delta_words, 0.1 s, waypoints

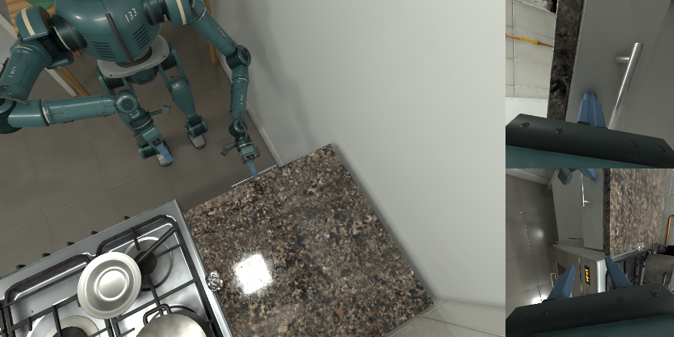R -272 883 371, 39 78 -48, 50 -62 -60, 55. L 30 1048 348, 34 25 -91, -10 97 24, 0. Base. Camera 1124, 2 94 35, 100 -2 0

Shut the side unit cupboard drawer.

R right 1 tipaway 0 L right 6 near 12 tipaway 0 B499500500
